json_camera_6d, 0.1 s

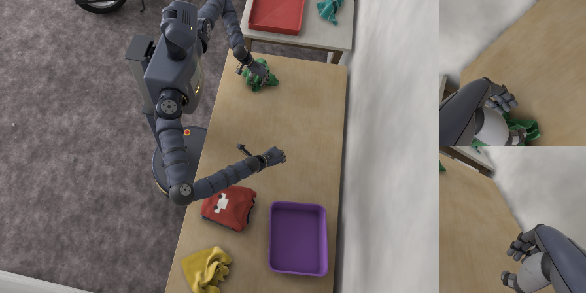R 243 56 1589, 23 29 93, 77 -64 1, 24, tips 15 27 124, 21 67 125, 4 66 125, -13 66 121, -27 69 109. L 203 -344 1872, 2 45 89, -97 -22 14, 37, tips 15 -21 125, 21 -72 126, 4 -73 125, -13 -74 122, -28 -75 109. Base. Camera 2382, -2 -45 -89
{"right": {"position": [0.243, 0.056, 1.589], "rotation": [-0.593, -0.713, 0.375, 0.771, -0.636, 0.009], "gripper": 0.024, "thumb": [0.015, 0.027, 0.124], "index": [0.021, 0.067, 0.125], "middle": [0.004, 0.066, 0.125], "ring": [-0.013, 0.066, 0.121], "little": [-0.027, 0.069, 0.109]}, "left": {"position": [0.203, -0.344, 1.872], "rotation": [-0.257, 0.865, -0.431, -0.966, -0.218, 0.137], "gripper": 0.037, "thumb": [0.015, -0.021, 0.125], "index": [0.021, -0.072, 0.126], "middle": [0.004, -0.073, 0.125], "ring": [-0.013, -0.074, 0.122], "little": [-0.028, -0.075, 0.109]}, "base": [0.000, 0.000, 0.000]}

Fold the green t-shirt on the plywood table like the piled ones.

{"right": {"position": [0.243, 0.056, 1.589], "rotation": [-0.593, -0.713, 0.374, 0.771, -0.636, 0.009], "gripper": 0.024, "thumb": [0.015, 0.027, 0.124], "index": [0.021, 0.067, 0.125], "middle": [0.004, 0.067, 0.125], "ring": [-0.013, 0.066, 0.122], "little": [-0.027, 0.069, 0.109]}, "left": {"position": [0.199, -0.344, 1.887], "rotation": [-0.257, 0.865, -0.431, -0.966, -0.219, 0.137], "gripper": 0.035, "thumb": [0.015, -0.022, 0.125], "index": [0.021, -0.072, 0.125], "middle": [0.004, -0.073, 0.125], "ring": [-0.013, -0.074, 0.122], "little": [-0.028, -0.075, 0.109]}, "base": [0.000, 0.000, 0.000]}
